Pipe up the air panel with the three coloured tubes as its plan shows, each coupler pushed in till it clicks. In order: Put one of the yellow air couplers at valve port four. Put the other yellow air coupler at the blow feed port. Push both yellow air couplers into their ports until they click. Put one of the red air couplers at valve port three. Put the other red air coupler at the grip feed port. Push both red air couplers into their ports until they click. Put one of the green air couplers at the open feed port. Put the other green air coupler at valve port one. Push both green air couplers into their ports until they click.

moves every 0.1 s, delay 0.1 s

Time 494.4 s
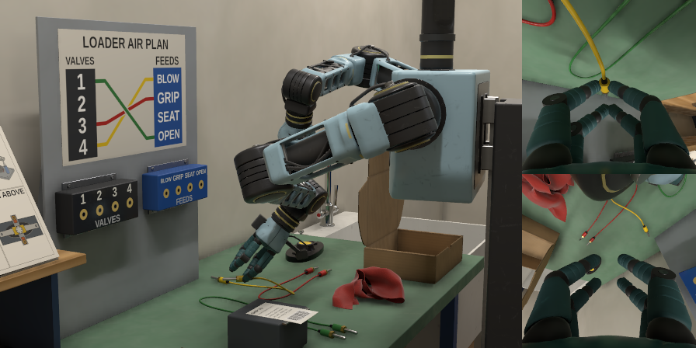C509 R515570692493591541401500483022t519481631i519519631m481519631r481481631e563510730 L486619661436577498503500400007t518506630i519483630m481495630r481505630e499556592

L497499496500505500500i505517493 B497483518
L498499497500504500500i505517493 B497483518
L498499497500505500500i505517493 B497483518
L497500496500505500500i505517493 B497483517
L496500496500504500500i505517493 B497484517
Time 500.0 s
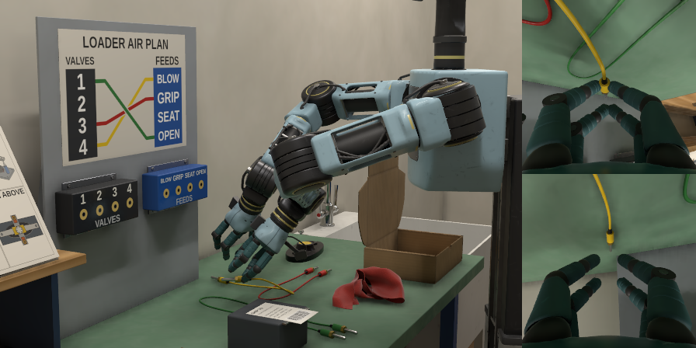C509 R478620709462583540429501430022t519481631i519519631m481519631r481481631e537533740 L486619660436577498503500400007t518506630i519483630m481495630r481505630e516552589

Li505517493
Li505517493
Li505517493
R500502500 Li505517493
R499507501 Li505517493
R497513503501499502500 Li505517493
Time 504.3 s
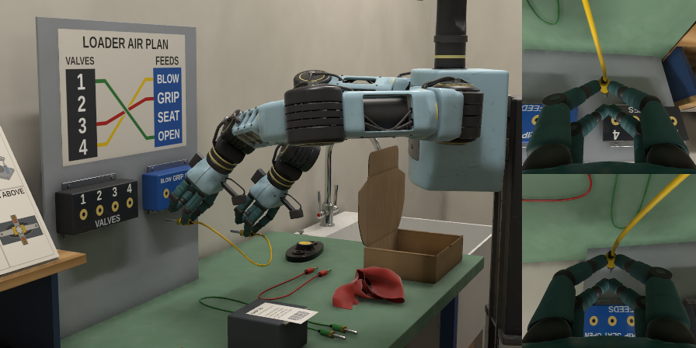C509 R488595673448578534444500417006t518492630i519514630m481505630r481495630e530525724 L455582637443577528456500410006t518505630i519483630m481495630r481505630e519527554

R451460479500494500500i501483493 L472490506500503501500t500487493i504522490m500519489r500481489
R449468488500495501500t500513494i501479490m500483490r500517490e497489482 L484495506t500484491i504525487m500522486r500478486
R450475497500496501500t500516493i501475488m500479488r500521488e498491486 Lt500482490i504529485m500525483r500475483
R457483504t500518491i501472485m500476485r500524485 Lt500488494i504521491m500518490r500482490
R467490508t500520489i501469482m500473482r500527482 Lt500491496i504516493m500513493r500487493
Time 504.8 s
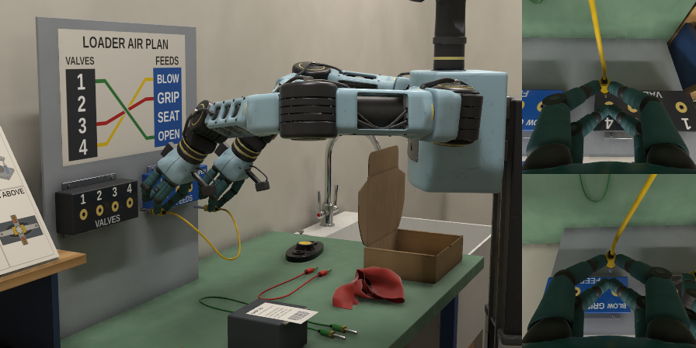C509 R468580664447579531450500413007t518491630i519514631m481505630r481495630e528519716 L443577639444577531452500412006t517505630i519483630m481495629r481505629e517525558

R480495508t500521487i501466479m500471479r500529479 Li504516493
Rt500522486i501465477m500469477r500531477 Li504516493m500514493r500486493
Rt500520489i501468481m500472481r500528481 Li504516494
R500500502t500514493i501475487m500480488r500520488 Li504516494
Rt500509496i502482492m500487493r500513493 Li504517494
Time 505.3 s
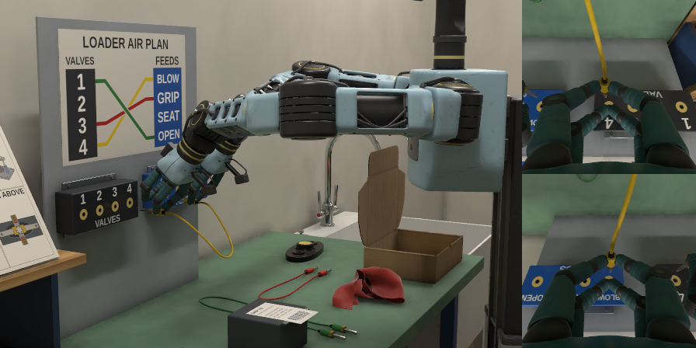C509 R459577666446578530451500413006t518492630i519514630m481505630r481495630e527519714 L443577639444577531452500412007t517506630i519483630m481495630r481505630e517525558

Ri502482492 Li504517494
Ri502482492 Li504517493
Ri502482493 Li504517493
R502500502i502482493 L501499502i504517493
Ri502482492 Li504517493
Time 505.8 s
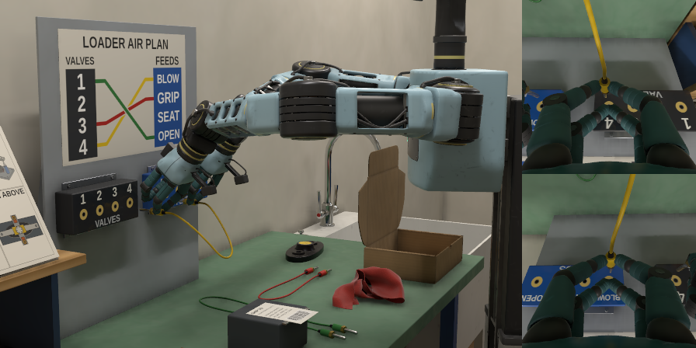C509 R458577667446578530451500413007t518491630i519514631m481505630r481495630e527519714 L443577639444577531452500412007t517506630i519483630m481495630r481505630e517525558

Ri502482492 Li504517493
Ri502482492 Li504517493
Ri502482492 Li504517493
Ri502482492 Li504517493
Ri502482492 Li504517493
R501499501t500510496i502482492 L501499501i504516493m500513493r500487493
R499497502t500509496i502483492 L500497500t501491496i504516493
R498495503500499500500i502483492m500487493r500513493 L498495500i504515493
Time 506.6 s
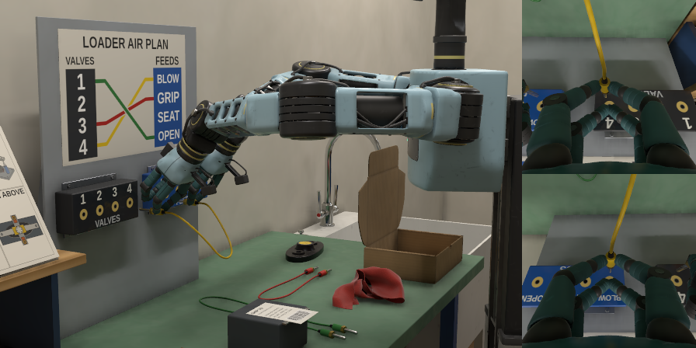C509 R459577667446578530451500413007t518491630i519514631m481505630r481495630e527519715 L443577639444577531452500412007t517506630i519483630m481494630r481505630e517525559

R498494503i502484493m500488494r500512494 L497493499i504515494m500513494
R498494503i502484493 L497493500i504515494m500512494r500488494
R498493503i502484493 L497493499i504515494
R498493503499499500500i502484493 L497494500t500492496i504515494
R497495504i502484493 L496495500i504515494
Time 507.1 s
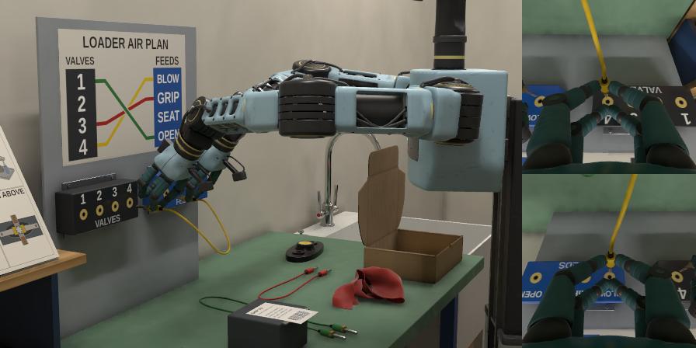C509 R457576668445578530452500412007t518491630i519514631m481506630r481494630e528519715 L441575639444577531452500412007t518506630i519483630m481494630r481506630e517525559

R496497504i503484493 L496497502i504514494
R496498504i503484493 L496498503i504514494
R496499504i503484493 L497499503i504514494
R497499503i503484493 L497499502i504514494
R498499502t500509497i503484493 L498499502i504514495
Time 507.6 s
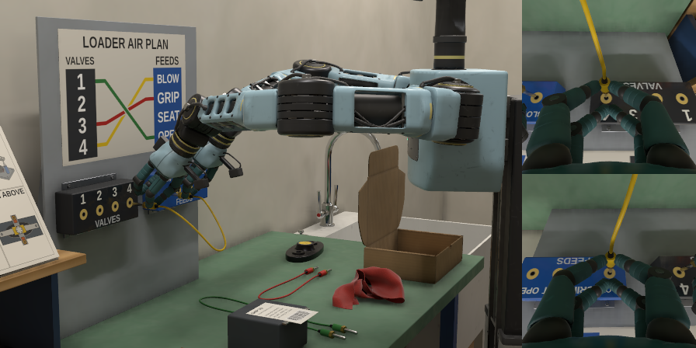C509 R455574669445579529453499412007t518491630i519514631m481506630r481494630e528518716 L439574639444577531452500412007t518506630i519483630m481494630r481506630e516525561

R498499502i503484493 L499499502i504514495
R499499502i503484493 L499499502i504514495
R498499502i503484493 L498499502i504514494
R498499503i503484493 L497499503i504515494
R497500503i503484493 L497499503i504515494
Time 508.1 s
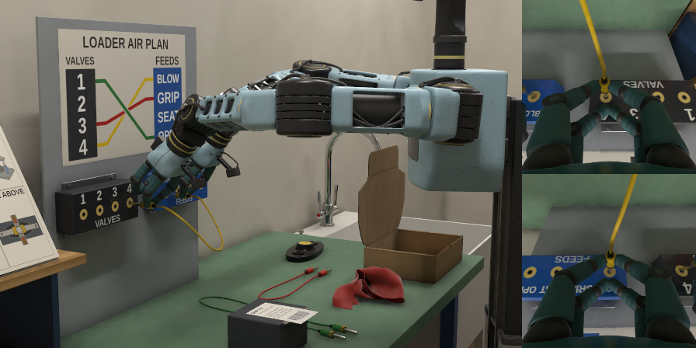C509 R454574670445579529453499412007t518491631i519514631m481506630r481494630e528519716 L438574640444577531452500412007t518506630i519483630m481494630r481506630e516525562

R496500503i503484493 L497499503i504514495
R496500503i503484493 L497499503i504514495
R497499503i503484493 L497500503i504514494
R497499503i503484493 L497500503i504514494
Rt500511495i503482492m500486493r500514493 Li504514494
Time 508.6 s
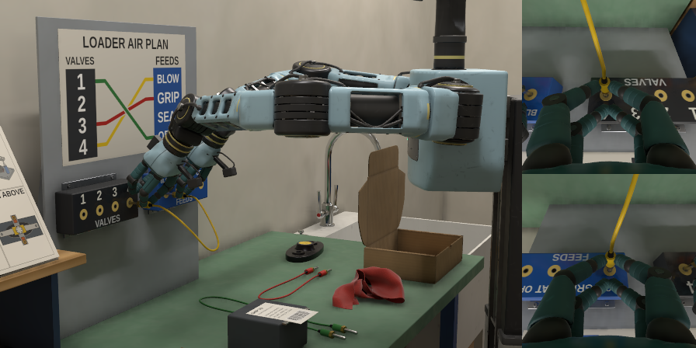C509 R452574671445579529453499412007t518491631i519514631m481506630r481494630e528519716 L436574641444577531452500412007t518506630i519483630m481494630r481506630e515525564

Rt500513493i503479489m500483490r500517490 Li504514495
Rt500515492i503476487m500480488r500520488 Li504514495
Rt499517492i503473485m500477486r500523486 Li504514495
Rt499519490i503470482m500474483r500526483 Lt500490496i504517494m500514493r500486493
Rt499520489i503469481m500473481r500527481 Lt500488494i504521491m500518490r500482490
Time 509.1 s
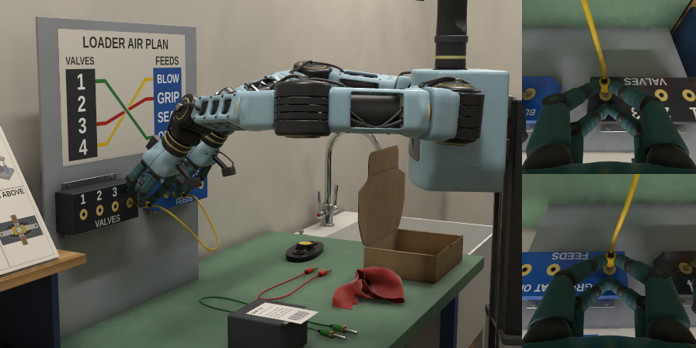C509 R451574671445579529453499412006t518491630i519513630m481505630r481495630e528519716 L435574641444577531452500412007t518506630i519483630m481494630r481506630e515525565

R498500503i503469481 L498500502t500485492i504525488m500522487r500478487
R496501504i503469481 L496500504t500483490i504528486m500525484r500475484
R494501504i503469481r500527482 L494500505t500481489i504530484m500527482r500473482
R493501505t500519490i503469481m500473482 L492500506i504531483m500527481r500473481
R493501505i503469481 L492501505i504531483
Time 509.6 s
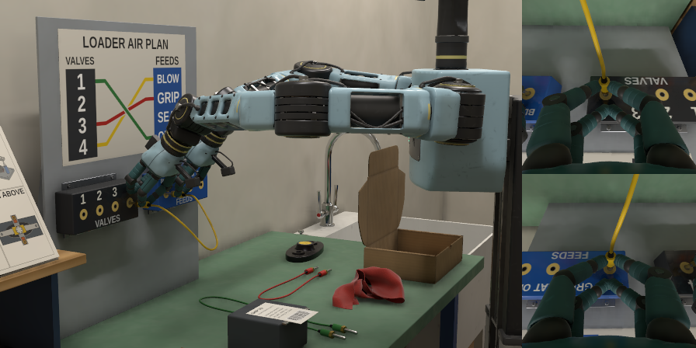C509 R451574671445579529453499412006t518492630i519513630m481505629r481495629e528520715 L435574642444577531452500413006t518505630i519483630m481495630r481505630e514526566

R493501505i503469481 L492501505i504531483
Ri503469481 Li504531483
R493501505i503469481 L492501505i504531483
Ri503469481 Li504531483
Ri503469481 Li500530484
Ri503469481
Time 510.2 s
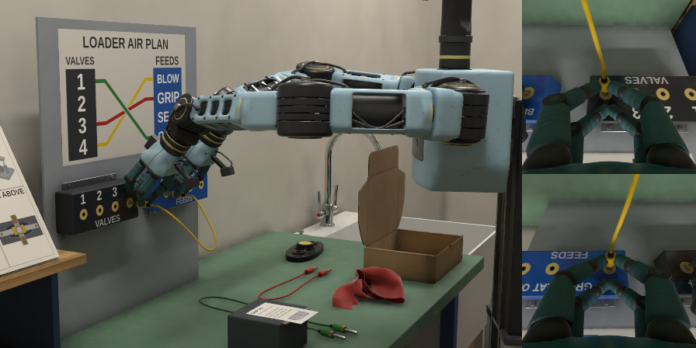C509 R451574671445579529453499412006t518491630i519513630m481505629r481495629e527520715 L434574642444577531452500412005t518505630i519483630m481495629r481505629e514526568

Ri504469481
Rt500513494i503478489m500481489r500519489 L493501505t500488493i500521491m500519489r500481489
R494501504t500503499i501495498m500495498r500505498 L494501505t500497499i500505499m500505498r500495498
R495501503t500498500i500502500m500502500r500498500 L496501505t500502500i500498500m500498500r500502500
R497501502t500497500i500504500m500503500r500496500 L498501505t500503500i500497500m500496500r500504500
R498500502t500495500i500506500m500508500r500491500 L500500505t500508500i500494500m500491500r500509500
R500500501t500494500i500506500m500511501r500488501 L502500504500501500500t500510500i500492500m500488501r500512501
R502500500501500502500t500494500i500501500m500513502r500487502 L504500502501501502500t500511500i500496500m500487502r500513502
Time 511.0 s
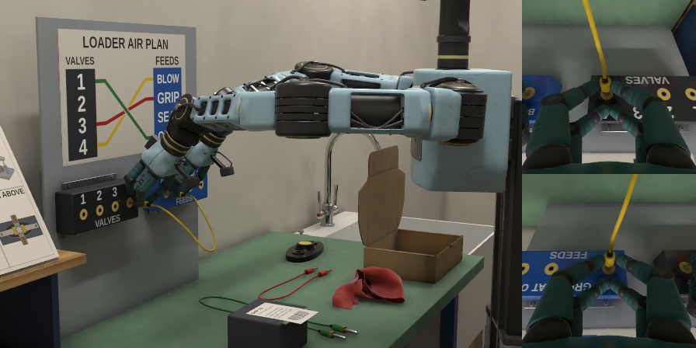C509 R450574671445579529453499412014t518487631i519517630m481507629r481493629e527520715 L435574642444577531452500412014t518510630i519480630m481493629r481507629e514526567

R507500498505500508500t500497500i500498500m500513502r500487503 L507500499504500508500t500505501i500502501m500487503r500513503
R511500496508500514500m500510502r500489503 L510500496507499513500t500501501i500506501m500489503r500511503
R514501494510501519500m500504501r500492502e500495494 L513501494509500517500i500507500m500494502
R515501493511501521500t500504501i500496501m500497501r500502501 L516501494510500519500t500496500i500505500m500503500r500498500
R516502492511501522500r500505500 L517502494511501520500t500495500i500505500m500506500r500495500
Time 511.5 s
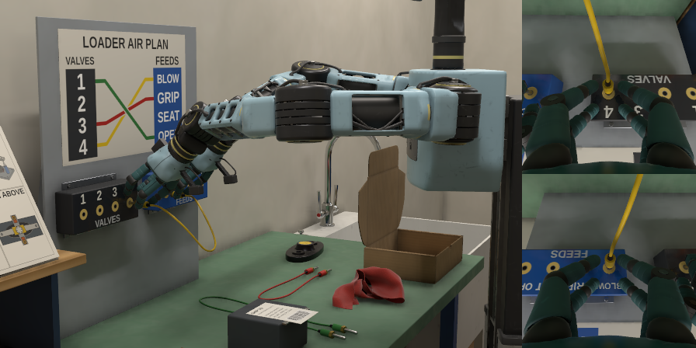C509 R452574670436569534453500412020t518482631i519518631m481522631r481477631e527519715 L436574642435567535452499412022t518518631i519480631m481477632r481522631e516527560

R514503493510500519500t500504500i500496500m500495500r500506499 L515502495510501518500t500495500i500505500m500506499r500494499e512522478
R509503496507500513500t500506500i500495500m500494500r500507500 L510502497507501512500t500495500i500505500m500506500r500494500
Rt500506500i500495500m500494500r500506500 L505501500t500495500i500505500m500506500r500495500
Rt500505500i500495500m500494500r500505500 Lt500495500i500505500m500505500r500495500
R501499502t500506500i500495500m500494500r500506500 L500500502501500501500t500495500i500505500m500506500r500495500
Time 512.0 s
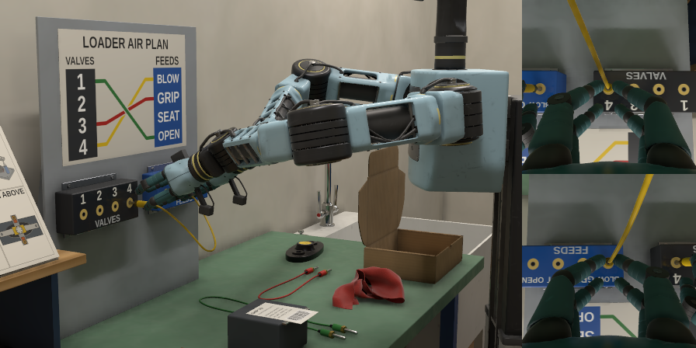C509 R456575668423548542452500412006t518490631i519512631m481514631r481485632e527519710 L441575640423548543451500413008t518511631i519487631m481485631r481515631e521534551

R499499503t500506500i500495500m500494500r500506500 L498499503t500495500i500505500m500506500r500495500
R495499504t500500499i500494500m500494500r500506500 L495499504t501500500i500501500m500505500r500495500
R490499507i500495499m500494500r500506500 L491498507m500506500r500495500
R485499510t500500499i500498499m500494500r500506500 L486499509i500500499m500506500r500495500
R483501512m500493499r500507499 L484501510m500506500r500495500
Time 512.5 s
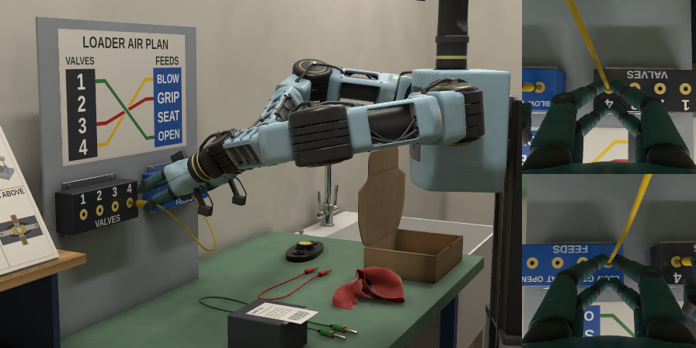C509 R456575668422547542452500412001t518491632i519508632m481507632r481493632e527519710 L440574640423547543451500413003t519509632i519489632m481493631r481508631e520535552

R483502512t500503499i500494498m500495498r500505498 L484502511m500506500r500494500
R482501512t500507497i500488495m500489494r500511494 L483502511t499500500m500506499r500493499
R479502514 L480502512t499498499i500503499m500507496r500494497
R477502515 L479502513t499494498i500508497m500512493r500489494
R477502516i500489496 L481502512
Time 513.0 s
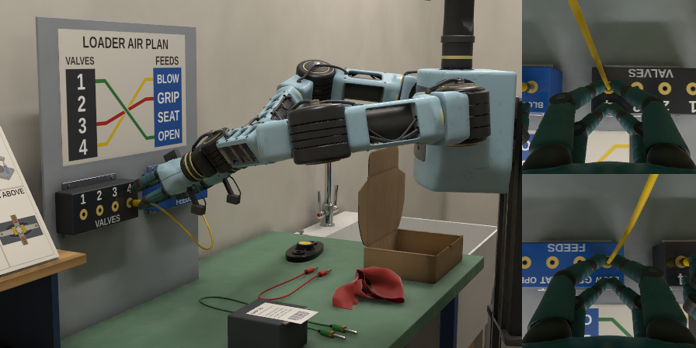C509 R453574669423548542453500412001t520490631i519507631m481505632r481494632e527521710 L436575642423547543452500413004t520509631i519489631m481495633r481507633e518535557

R481502513
R485502511 Lm500511495
hold
hold
hold
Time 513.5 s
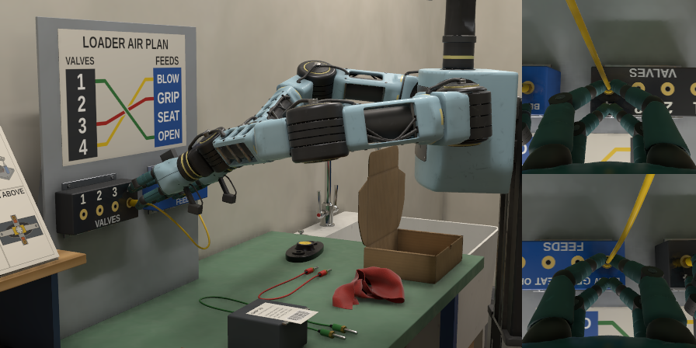C509 R451574670423548541453500412001t520490631i519507631m481505632r481494632e527521711 L435575643423548543452500413003t520508630i519489630m481495632r481507632e517534559

R487502509m500490496r500510496 L488501508t499495498i500507498m500510495r500490495
R490501508t499502499i500496498m500497497r500503497 L491501507t499500499i500502499m500503497r500497497
R493501506t499495500i500506500m500508499r500493499 L494501505t499507501i500495501m500492499r500507499
R495501504t499492500i500512500m500513499r500488499e500496495 L496500503t499510501i500492501m500486499r500512499
R498500502t499491501i500512501m500512500r500489500 L499500502t499510501i500491502r500511500
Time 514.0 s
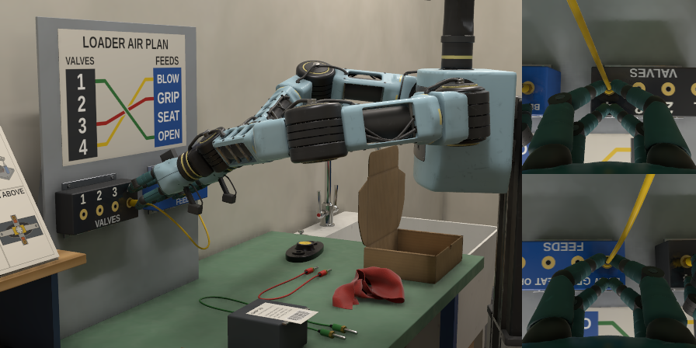C509 R450575671423548541453500412003t520489630i519508631m481507631r481492631e527521711 L435575643423548543451500413005t520510630i519489629m481494631r481508631e517534559

R504499498t499493500i500511500r500492500 L504498499t499507500i500493501m500489501r500509501
R513493494500500499500t499498500i500504500m500508501r500492501 L513493494499500499500t499502500i500497501m500489502r500509502
R523486489499499497500i500501500m500506501r500493501 L522486489498500497500m500491502r500509502
R535478483497499496500t500501500i500499500m500502501r500498501 L535479482497500495500t500499500m500497501r500504501
R544474478497500495500 L544474477497500494500i500501500m500501500r500500501e516478470
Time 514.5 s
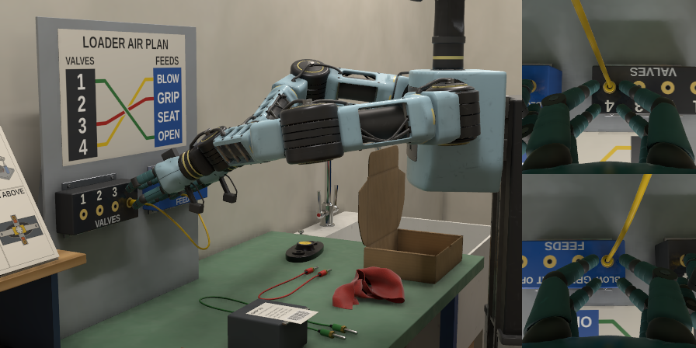C509 R452573670423549542453500412024t518480631i519520631m481519631r481481631e527518710 L437574642424548543451500413024t518520631i519480631m481480631r481520631e519534554

R546474477497500494500i500499500m500499500r500501500e502489498 L547475476497500494500r500498500e519478470
R544477478497500494500e503484495 L544478478497500494500
R535482483498500495500e502489494 L535483482497500495500
R527486488e502489494 L527487487
R517491493499501498500e501495496 L517492493498501498500
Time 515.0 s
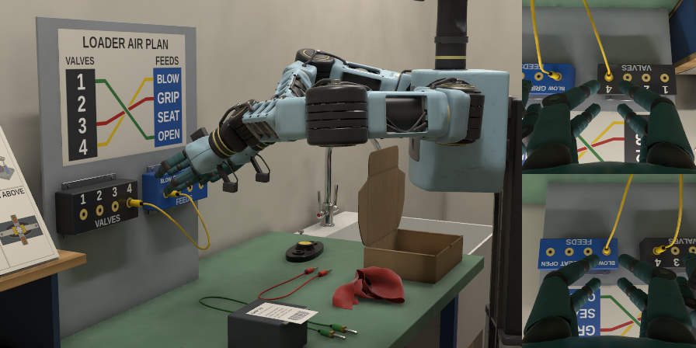C509 R469564660426556538454499411023t518481631i519519631m481519631r481481631e528512710 L454564632427555540452500412023t519520631i519481631m481480631r481520631e527526542

hold
hold
hold
L502499501
hold
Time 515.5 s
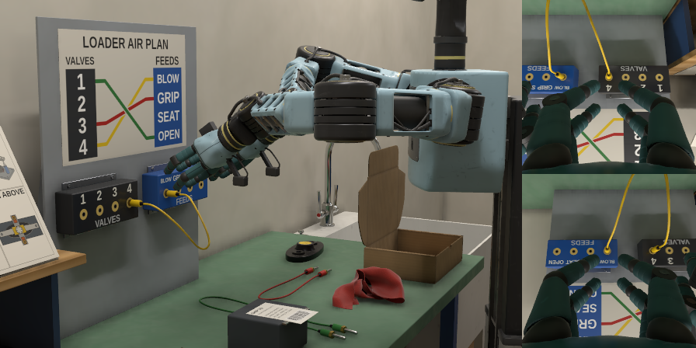C509 R473562658428557538453500412023t518481631i519519631m481519631r481481631e528511709 L458562630428557540451500413023t519520631i519481631m481480631r481520631e529524539

hold
B500500499
B500500492
B499500480
B498500466
B497501452
B497501441
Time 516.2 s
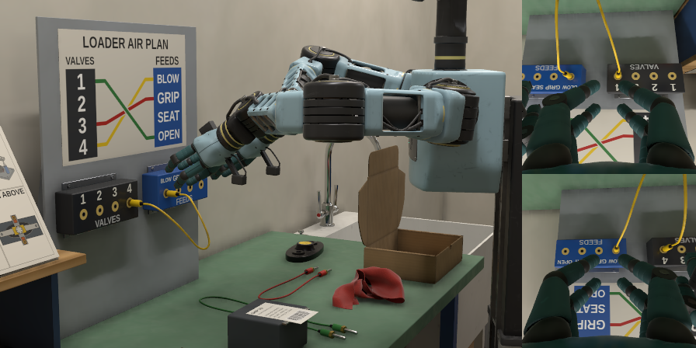C509 R474562665430557543448500415023t518481631i519519631m481519631r481481631e533511713 L458563638431557544446500416023t519520631i519481631m481480631r481520631e524524543

B497501434
B496501429
B496501427
B497501428
B497501433
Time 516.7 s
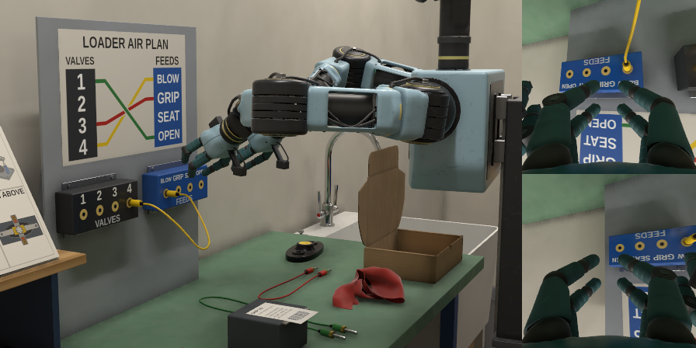C509 R486562696443557558428500430023t518481631i519519631m481519631r481481631e555511728 L463563674444557560427500432023t519520631i519481631m481480631r481520631e504524566

B497500440
B497500451
B498500463
B499500477
hold
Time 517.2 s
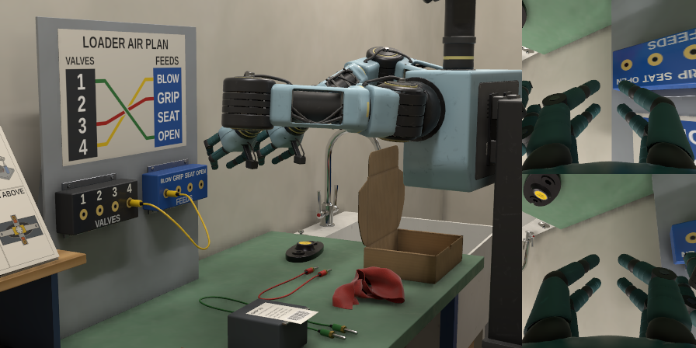C509 R502562719456557569416499446023t518481631i519519631m481519631r481481631e575511736 L475562702457557570415500448023t519520631i519481631m481480631r481519631e492524587

hold
hold
hold
hold
hold
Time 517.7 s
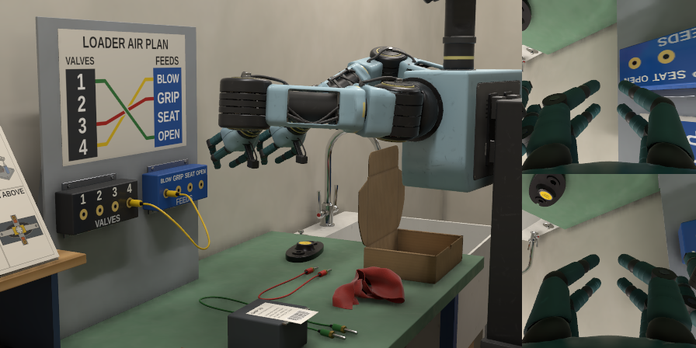C509 R503562720457557570415500448023t518481631i519519631m481519631r481481631e577511736 L475563704458557571414500449023t519520631i519481631m481480631r481519631e491524589

R507499507499501500500 L511508505499504500500
R511498515498503499500 L521517509498509499500
R517498524497505498500 L531527514497515498500
R521498531495507497500 L537532517495520498500
R524499535494508497500 L539534518495523498500
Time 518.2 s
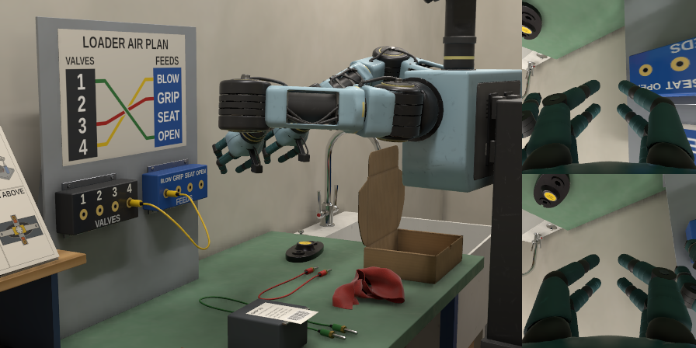C509 R505562724459559570413499450023t518481631i519519631m481519631r481481631e579511739 L481567706465559573410500456023t519520631i519481631m481480631r481519631e491526591

R525499536494509497500 L537534518494524498500
R525500536493510496500e524498521 L535533516494525498500
R524500536493511496500e523500519 L533531516494525499500
R524501536492512496500e523501518 L532530515495525500500
R524502536492512497500 L532531515495525500500
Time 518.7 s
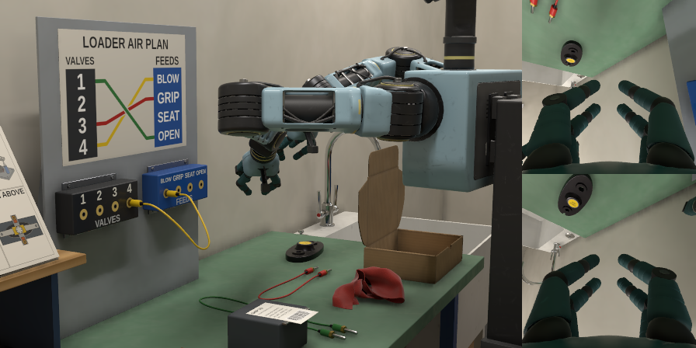C509 R515562738471567568408499461023t518481631i519519631m481519631r481481631e589510749 L496581714491566575401500489022t519519631i519481631m481481631r481519631e490528599

R524504536492511497500 L531532515494525500500
R523505537492511497500 L531532515494524500500
R523507536492511498500 L531533516494524501500
R522509536493511498500 L531535516494524502500
R521512535493510498500 L532538516494525502500
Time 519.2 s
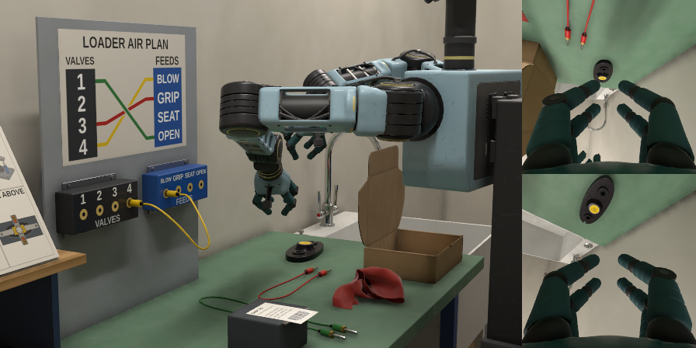C509 R525564753484576563403500476023t518481631i519519631m481519631r481481631e600513756 L509595720516572568403500523022t519519631i519481631m481481631r481519631e490529611

R519515534494509498500 L533541517495525502500e512532537
R516517531495507499500e516507508 L532543517496522502500
R513519527496505499500 L529543517497519502500
R509518519 L522538514498512502500
R506516513499502500500 L516531510
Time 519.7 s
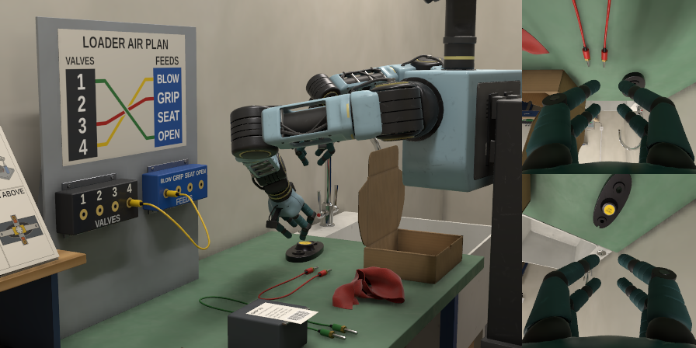C509 R532571767493581558401500488023t518481631i519519631m481519631r481481631e608516761 L522612727535577553416501554022t519519631i519481631m481481631r481519631e495542626

R503510506 L509519505
hold
hold
R500500498
hold
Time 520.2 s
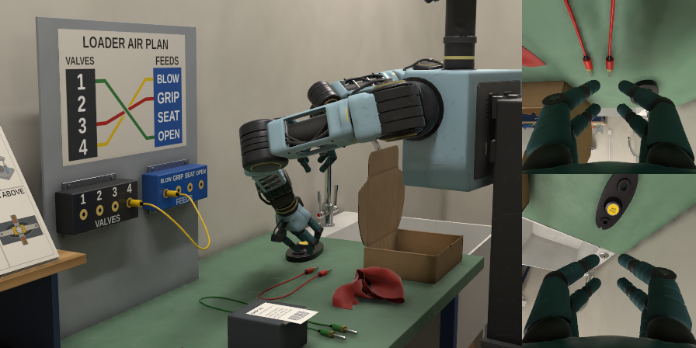C509 R534575771494582557401500490023t518481631i519519631m481519631r481481631e609518761 L526621730537578551419500558022t519519631i519481631m481481631r481519631e499548631

hold
hold
hold
R500499497 L500499498
hold
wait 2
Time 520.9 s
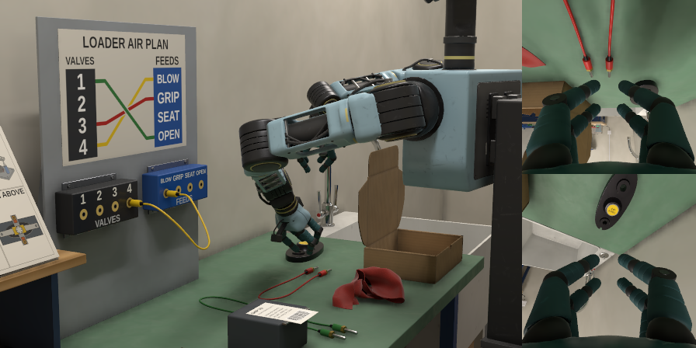C509 R533575770494582557401500490023t518481631i519519631m481519631r481481631e609518761 L526621730536578551419500558022t519519631i519481631m481481631r481519631e499548631

hold
L502506501501500499500
L504513504503500498500
L506522507505499497500
L507528508507499496500
L506531507506499496500
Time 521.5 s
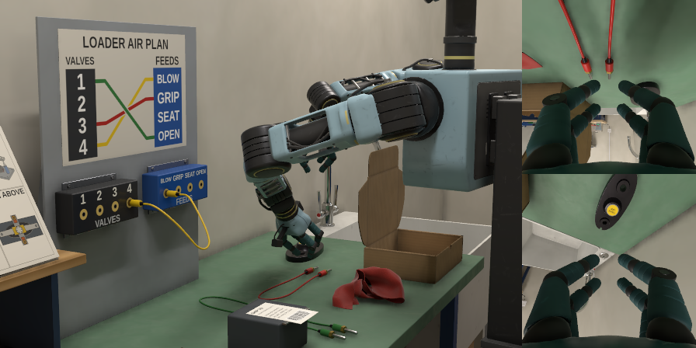C509 R533575770494582557401500490023t518481631i519519631m481519631r481481631e609518761 L526624731538576553419500558022t519519631i519481631m481481631r481519631e501552632

L506530505505499497500t500496500i500506500m500505500r500494500
L504526502
L503519501t500496500i500506500m500505500r500494500
L502511500501499500500t500496500i500506500m500505500r500494500
L501508499t500496500i500505500m500505500r500494500
